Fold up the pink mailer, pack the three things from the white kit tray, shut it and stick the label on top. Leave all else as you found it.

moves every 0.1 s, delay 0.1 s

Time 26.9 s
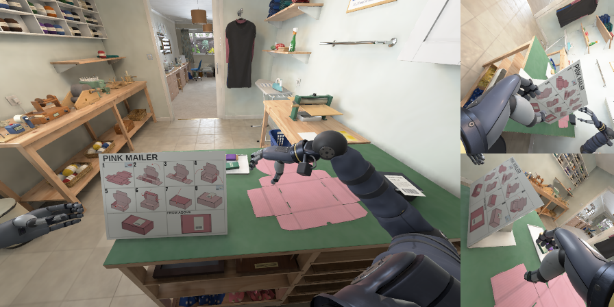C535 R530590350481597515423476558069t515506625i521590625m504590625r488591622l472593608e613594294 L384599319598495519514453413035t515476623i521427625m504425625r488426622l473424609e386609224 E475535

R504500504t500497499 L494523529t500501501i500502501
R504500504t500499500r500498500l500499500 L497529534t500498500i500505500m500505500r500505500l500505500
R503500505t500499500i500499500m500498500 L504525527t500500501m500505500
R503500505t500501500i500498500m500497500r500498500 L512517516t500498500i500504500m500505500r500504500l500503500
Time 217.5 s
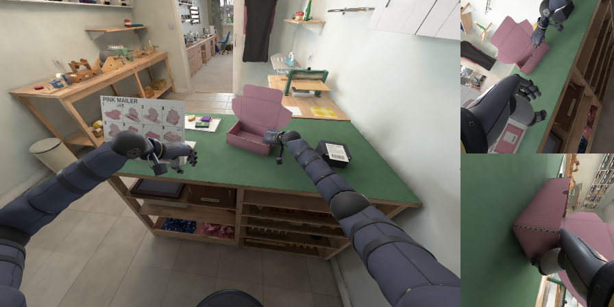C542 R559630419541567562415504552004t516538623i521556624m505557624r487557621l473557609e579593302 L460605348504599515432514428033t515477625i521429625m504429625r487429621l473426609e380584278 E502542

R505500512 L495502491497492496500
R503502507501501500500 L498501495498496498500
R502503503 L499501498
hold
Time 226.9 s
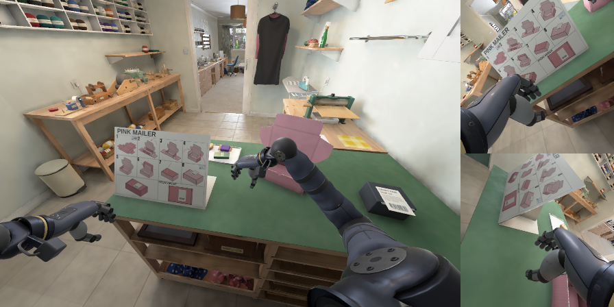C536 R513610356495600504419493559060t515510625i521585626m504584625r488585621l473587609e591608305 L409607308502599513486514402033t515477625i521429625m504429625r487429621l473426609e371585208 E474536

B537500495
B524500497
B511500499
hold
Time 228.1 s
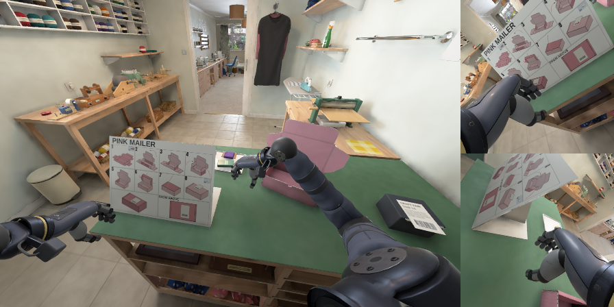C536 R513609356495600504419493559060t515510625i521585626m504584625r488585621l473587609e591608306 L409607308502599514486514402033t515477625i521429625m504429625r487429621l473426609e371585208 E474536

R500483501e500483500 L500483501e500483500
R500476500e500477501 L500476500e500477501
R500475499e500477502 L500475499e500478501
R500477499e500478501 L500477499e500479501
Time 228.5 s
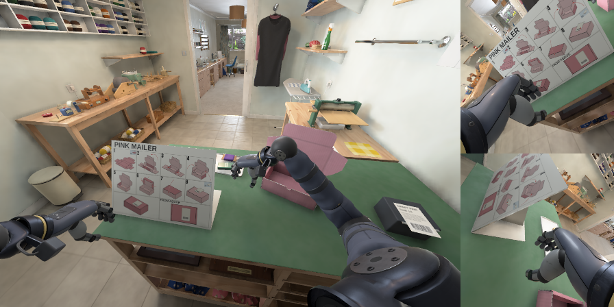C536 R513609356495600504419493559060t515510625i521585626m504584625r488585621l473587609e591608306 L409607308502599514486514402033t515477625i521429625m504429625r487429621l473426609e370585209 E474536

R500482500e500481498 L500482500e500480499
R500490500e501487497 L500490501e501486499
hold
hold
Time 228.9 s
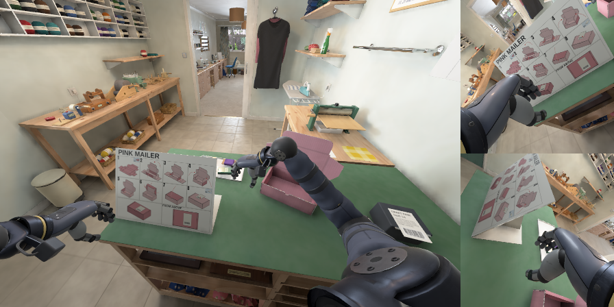C536 R513609356495600504419493559060t515510625i521585626m504584625r488585621l473587609e591608306 L409607308502599514486514402033t515477625i521429625m504429625r487429621l473426609e371585208 E474536

R500500501 L500500500
hold
Rt500499500
R504502515499505499500
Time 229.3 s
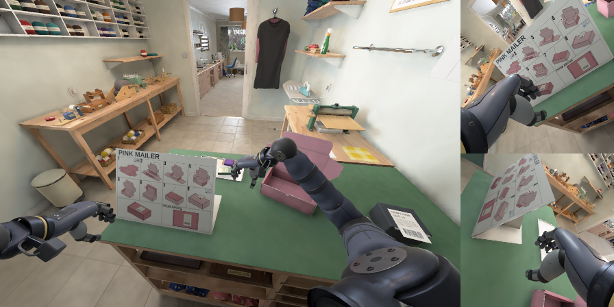C536 R513610356495600504419493559060t515510625i521585626m504584625r488585621l473587609e591608306 L409607308502599514486514402033t515477625i521429625m504429625r487429621l473426609e371585208 E474536

R510506537498512498500m500501500r500501500
R511509549498516498500
R508510550498517498500
R505511547498518498500
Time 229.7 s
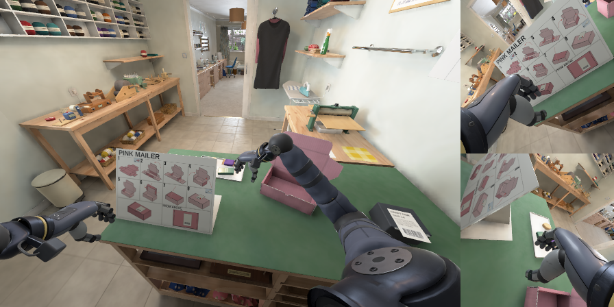C536 R517612369497600502428496570061t515509625i521585626m504585625r487585621l473587609e588607310 L409607308502599514486514402033t515477625i521429625m504429625r487429621l473426609e371585208 E474536

R502511543499518498500t500499500i500501500l500501500
R498511539500517499500
R494512536500517500500m500501500r500501500
R490514533501518500500
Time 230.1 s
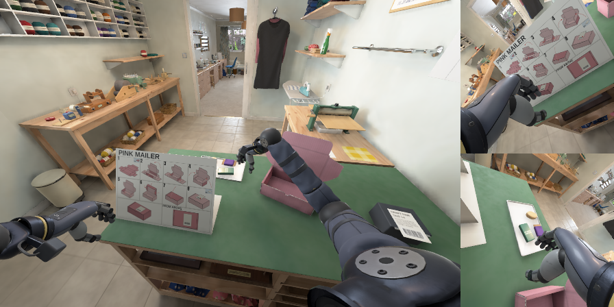C536 R517617390500600499451500587062t515508625i521585626m504585625r487585621l473588609e577605318 L409607308502599514486514402033t515477625i521429625m504429625r487429621l473426609e371585208 E474536

R487514531501518499500
R482515529501517499500
R478515527501517500500t500499500i500501500
R474517524501518500500
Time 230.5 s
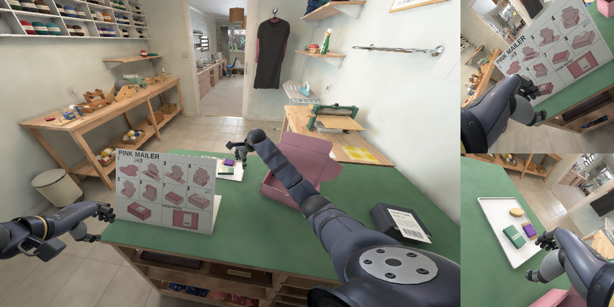C536 R513622401500600499472501596062t515508625i521585626m504586625r487586621l473588609e567605321 L409607308502599514486514402033t515477625i521429625m504429625r487429621l473426609e371585208 E474536

R472517521501518500500
R467518518501518500500
R464518515501518500500
R472513510501513500500
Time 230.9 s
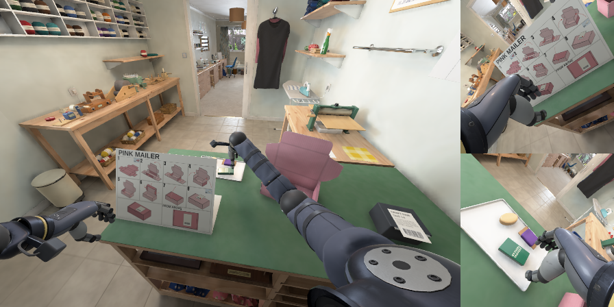C536 R499631411500600499501501600063t515508625i521586626m504586625r487586621l473588609e545602326 L409607308502599514486514402033t515477625i521429625m504429625r487429621l473426609e370585208 E474536

R487506504
R498501500
hold
hold
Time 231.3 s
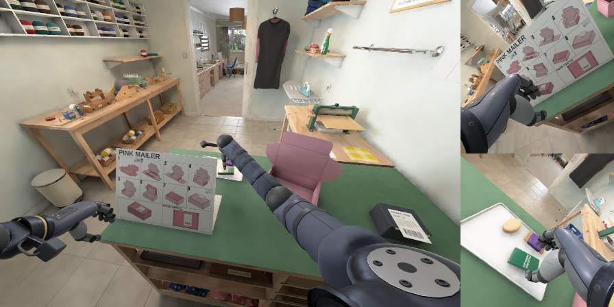C536 R494633413500600500509500600063t515508625i521586626m504586625r487586621l473588609e541601326 L409607308502599514486514402033t515477625i521429625m504429625r487429621l473426609e371585208 E474536

hold
R498516499500497500500i500501500r500499500l500499500
R497530499500495500500t501505500i500498500m500498500
R498532499500496500500t500502500l500499500
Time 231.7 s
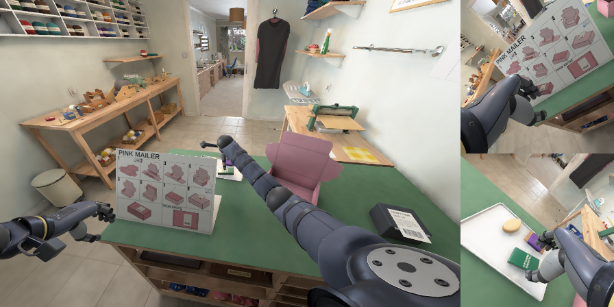C536 R494635413500600500507500600064t515508625i521586626m504586625r487586621l473588609e541602326 L409607308502599514486514402033t515477625i521429625m504429625r487429621l473426609e371585208 E474536

R499524500t500504500i500499500r500499500l500499500
R500517499t500499500i500499500
R500512499t500503500i500499500m500499500
Rt500499500
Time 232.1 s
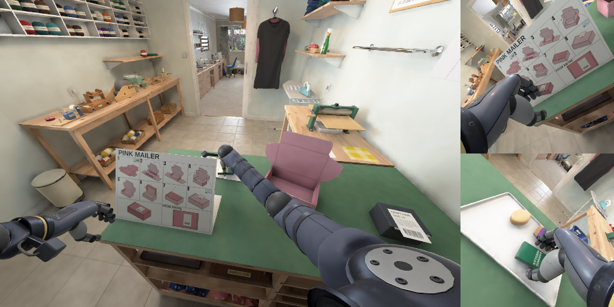C536 R493647413500600500504500600059t515511625i521585626m504584625r488585621l473586609e541605323 L409607308502599514486514402033t515477625i521429625m504429625r487429621l473426609e371585208 E474536

R500502500
Rt500503500i500497500m500496500r500496500l500496500
Rt500504500i500496500m500495500r500495500l500495500
Rm500495500r500495500
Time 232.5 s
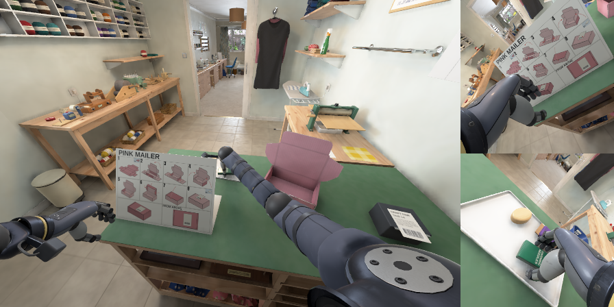C536 R493648413500600500504500600055t515511625i521582626m504581625r488582621l473583609e541605323 L409607308502599514486514402033t515477625i521429625m504429625r487429621l473426609e371585209 E474536

Rt500504500i500496500m500495500r500495500l499495500
Rt500504500i500495500m500495500r500495500l499495500
Rt500504500m500495500r500495500l500495500
Rt500504500i500495500m500495500r500495500l500495500
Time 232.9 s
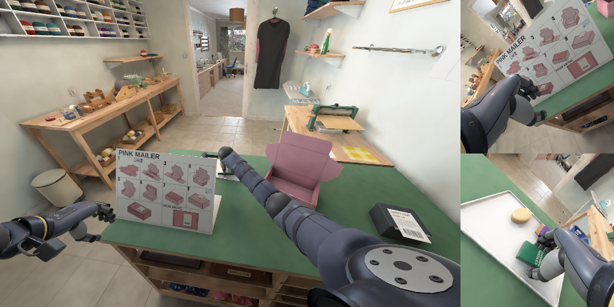C536 R493648413500600500504500600048t515514625i521578626m504575625r488577621l472578609e541605323 L409607308502599514486514402033t515477625i521429625m504429625r487429621l473426609e371585209 E474536

Rt500505500i500494500m500495500r500495500l500495500
Ri500494500m500499500r500495500l500495500
Rt500500499i500493500r500496500l500495500
Ri500493500r500501500l500495500
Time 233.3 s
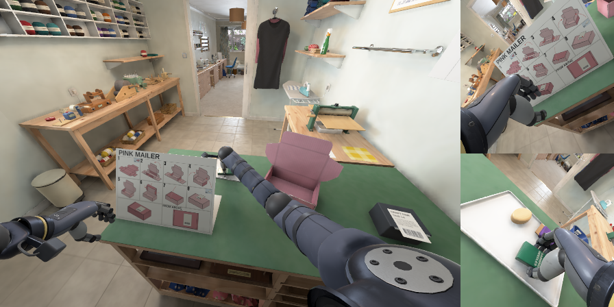C536 R493648413500600500504500600043t515515625i521573626m504573626r487572621l472572609e541605323 L409607308502599514486514402033t515477625i521429625m504429625r487429621l473426609e371585209 E474536

Rt500506499i500496499m500498499r500499500
Rt501514498i500495498m500496499
Rt502521497i500492498m500495499r500498500
Rt501520497i500491498
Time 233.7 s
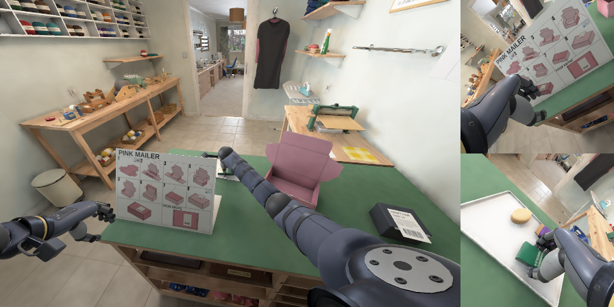C536 R493648413500600501504499600041t515516624i521572625m504572625r487572622l472568609e541605323 L409607308502599514486514402033t515477625i521429625m504429625r487429621l473426609e371585208 E474536

Ri500490498m500495499r500497499
hold
hold
R500486500
R501472500
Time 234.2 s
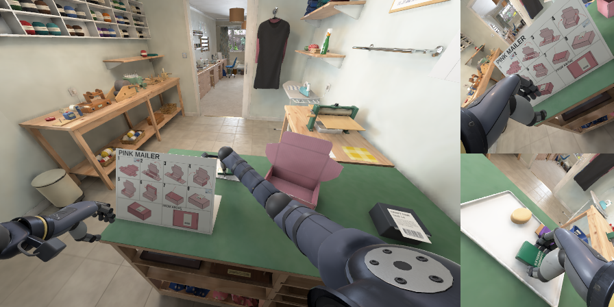C536 R493648413500600500504500600040t515517624i521572626m504572625r487571621l472568609e541606323 L409607308502599514486514402033t515477625i521429625m504429625r487429621l473426609e371585208 E474536

R504467499500501500500
R510473495500502500500
R523475491500505500500
R536478486499507500500
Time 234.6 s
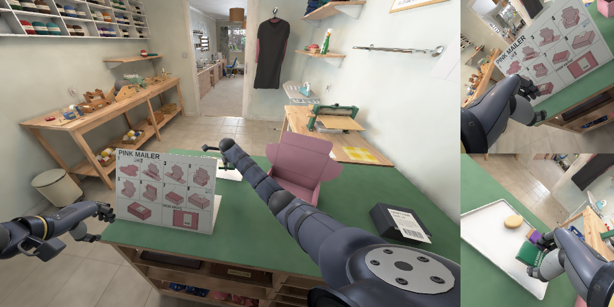C536 R496635412500600501506499600040t515517624i521572626m504572625r487571621l472568609e543604324 L409607308502599514486514402033t515477625i521429625m504429625r487429621l473426609e371585208 E474536

R545482483499509500500
R548485481500509500500
R549488479500509500500e538507490
R549491478499510500500
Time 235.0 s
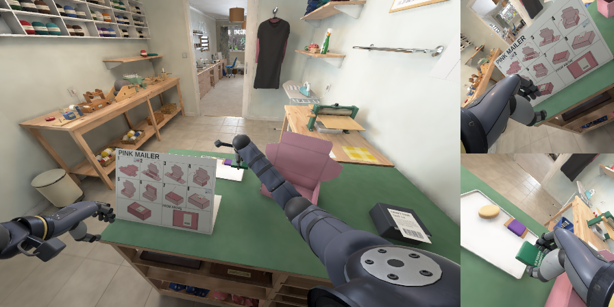C536 R515628404500600501519499598040t515517624i521572626m504572625r487571621l472568609e556608321 L409607308502599514486514402033t515477625i521429625m504429625r487429621l473426609e371585208 E474536

R547493479499509500500
R544496479499508500500
R544497477499508499500
R544498476499508499500t499518497m501494498
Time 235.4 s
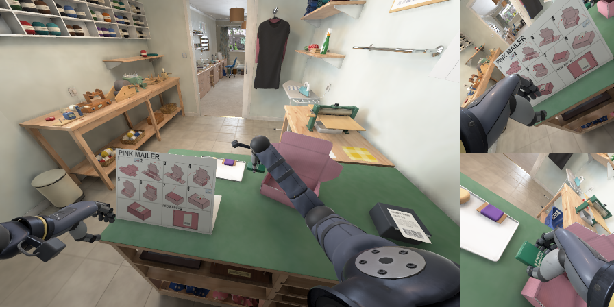C536 R534625395499600501531500595040t515517624i521572626m504572625r487571621l472568609e571611315 L409607308502599514486514402033t515477625i521429625m504429625r487429621l473426609e371585208 E474536

R544498476500508500500
R544499476500507500500
R544499477499506500500
R543500478499506500500
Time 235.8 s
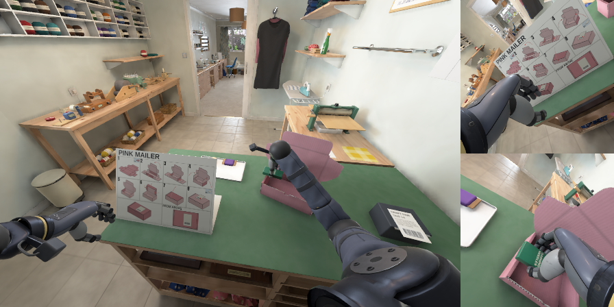C536 R555624384499600501542500591040t515516624i521571626m504572625r487571621l472568609e588613303 L409607308502599514486514402033t515477625i521429625m504429625r487429621l473426609e371585208 E474536

R544502480499506499500
R545505482500506499500
R545508484500505500500
R542510485499504500500e521498471
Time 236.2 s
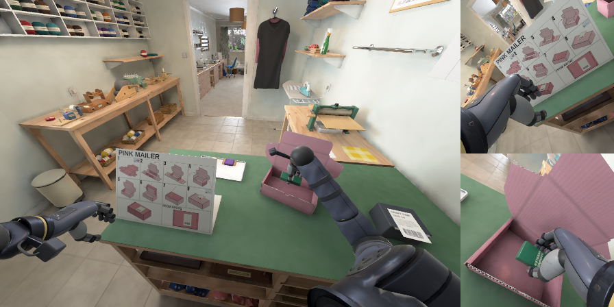C536 R572626377500600501549499587040t515516624i521571626m504572625r487571621l472568609e597613294 L409607308502599514486514402033t515477625i521429625m504429625r487429621l473426609e371585208 E474536

R527507491
R510503497500501499500
hold
hold
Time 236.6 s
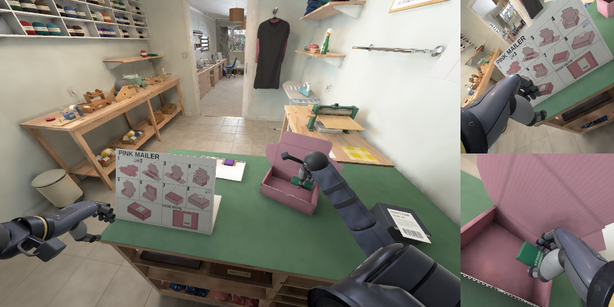C536 R581628373500600500552500586040t515516624i521571626m504572625r487571621l472568609e602612286 L409607308502599514486514402033t515477625i521429625m504429625r487429621l473426609e370585208 E474536

R505518499500501500500
R510536497
R508538497500501500500
R504527499
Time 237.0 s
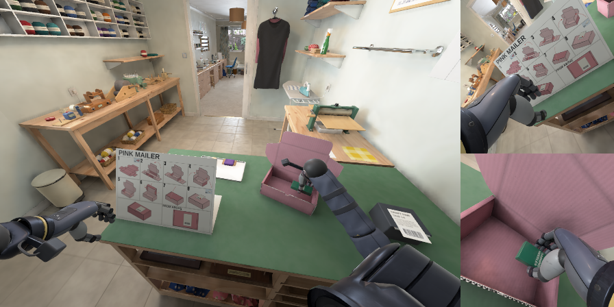C536 R584638373500600500552500585040t515516624i521571626m504572625r487571621l472568609e602615282 L409607308502599514486514402033t515477625i521429625m504429625r487429621l473426609e371585208 E474536

R501520500
R500517499
R500512499
R501508500
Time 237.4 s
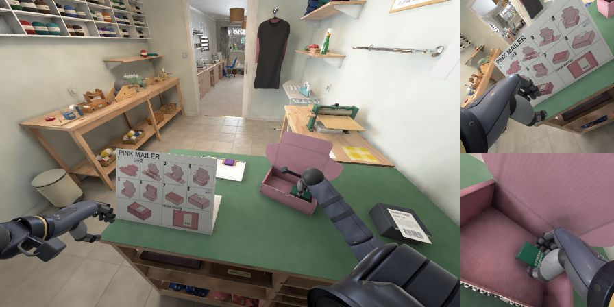C536 R585647373500600500553500585040t515516624i521571626m504572625r487571621l472568609e600617278 L409607308502599514486514402033t515477625i521429625m504429625r487429621l473426609e371585208 E474536

hold
R500501500
hold
hold
hold
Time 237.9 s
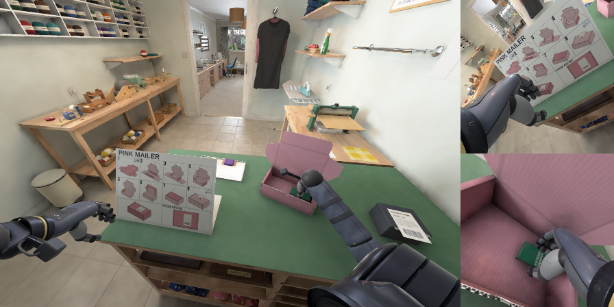C536 R585648373500600500553500585040t515516624i521571626m504572625r487571621l472568609e600618277 L409607308502599514486514402033t515477625i521429625m504429625r487429621l473426609e371585208 E474536

hold
R500499499
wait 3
Rt500509499i499495499m500497499r501499500
Rt501500500i500499500m500499500r500499500
Rt500499500i500502500m500502500r500502500l500502500
Rt500498500i500503500m500503500r500503500l500503500
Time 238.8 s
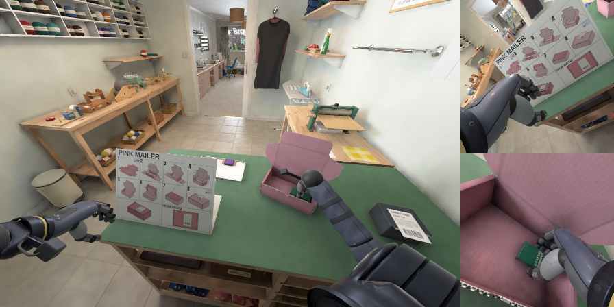C536 R585648372500600500553500585042t515515625i521572626m504572625r488572622l472568609e600618277 L409607308502599514486514402033t515477625i521429625m504429625r487429621l473426609e371585208 E474536

Rt499497500i500504500m500505500r500505500l500505500
Rt500494500i500509500m500508500r500509500l500511500
Rt500496500l500512500
Rt500499500i500505500m500505500
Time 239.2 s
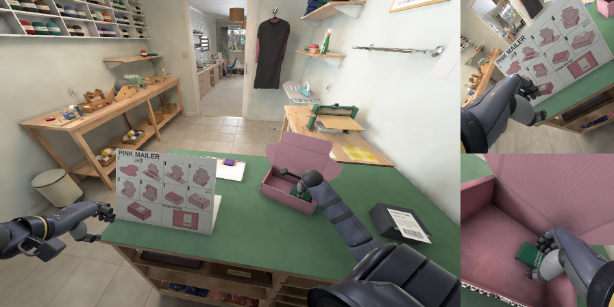C536 R585648372500600500553500585053t515511625i521579626m504579625r487579622l472576609e600618277 L409607308502599514486514402033t515477625i521429625m504429625r487429621l473426609e371585208 E474536

Rt500502500l500506500
hold
R500495500t500501500i500501500m500501500r500501500
R500486500
R500476500t500499500m500501500r500502500l500501500e507492508
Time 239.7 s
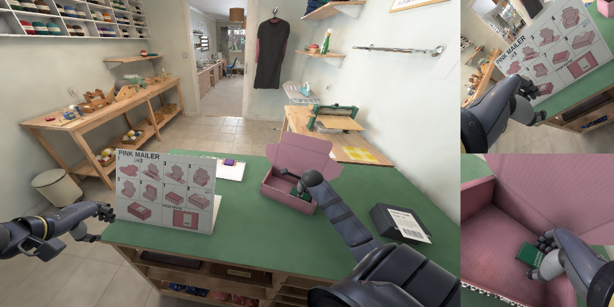C536 R585646372500600500553500585056t515512624i521582626m504582625r487582621l472585609e600617278 L409607308502599514486514402033t515477625i521429625m504429625r487429621l473426609e371585208 E474536

R500467500
R501462499t500498500i500501500m500501500l500502500
R503461497t500499500r500501500l500501500
R506463492t500499500i500502500m500502500r500501500l500501500
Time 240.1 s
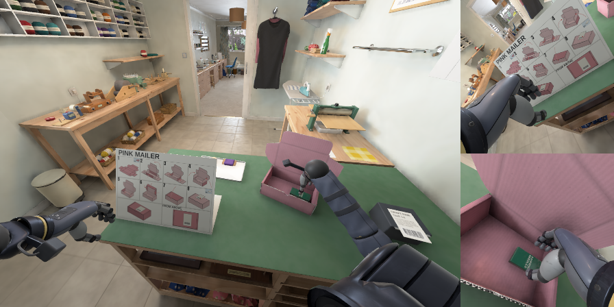C536 R585632372500600501553499585058t515510625i521583626m504583625r487584621l472586609e604613282 L409607308502599514486514402033t515477625i521429625m504429625r487429621l473426609e371585208 E474536

R509464488t500499500
R509473488
R505487493
hold
